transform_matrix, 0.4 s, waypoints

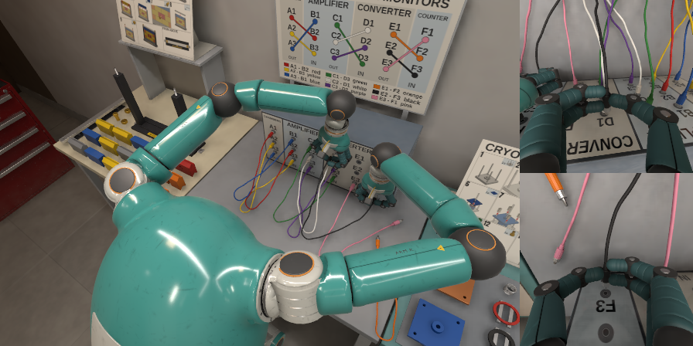R 523 -256 50, 12 1 -99, -4 100 1, 3, tips 0 -12 129, 12 8 130, -12 9 131. L 507 -106 180, 12 11 -99, 6 99 12, 4, tips 0 12 130, 12 -9 131, -12 -10 131. Base. Camera -116 -351 868, 52 43 -74, 55 -83 -10
right matrix: -0.993 -0.038 0.115 0.523 -0.036 0.999 0.014 -0.256 -0.116 0.009 -0.993 0.050; gripper: 0.003; thumb: 0.000 -0.012 0.129; index: 0.012 0.008 0.130; middle: -0.012 0.009 0.131
left matrix: -0.991 0.062 0.122 0.507 0.076 0.991 0.114 -0.106 -0.114 0.123 -0.986 0.180; gripper: 0.004; thumb: 0.000 0.012 0.130; index: 0.012 -0.009 0.131; middle: -0.012 -0.010 0.131
base: 0.000 0.000 0.000

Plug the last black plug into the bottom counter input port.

right matrix: -0.992 -0.042 0.116 0.527 -0.041 0.999 0.010 -0.256 -0.116 0.005 -0.993 0.050; gripper: 0.000; thumb: 0.000 0.001 0.120; index: 0.012 -0.001 0.124; middle: -0.012 -0.002 0.124
left matrix: -0.991 0.062 0.122 0.507 0.076 0.990 0.115 -0.106 -0.114 0.123 -0.986 0.180; gripper: 0.000; thumb: 0.000 0.001 0.123; index: 0.012 -0.001 0.127; middle: -0.012 0.000 0.126
